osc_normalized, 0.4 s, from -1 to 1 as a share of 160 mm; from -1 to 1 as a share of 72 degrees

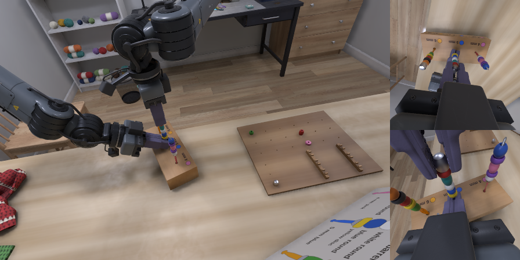R 227 4 71, 6 85 -52, 100 -7 0, 4. L 227 9 168, 0 0 -100, 100 6 0, 13. Base. Camera 648 17 512, -70 14 -70, 29 95 -10

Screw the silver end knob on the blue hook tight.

[0.000, 0.000, 0.000, 0.000, 0.000, 0.000, 1.00, 0.000, 0.000, 0.000, 0.000, 0.000, 0.024, 0.41, 0.000, 0.000, 0.000]
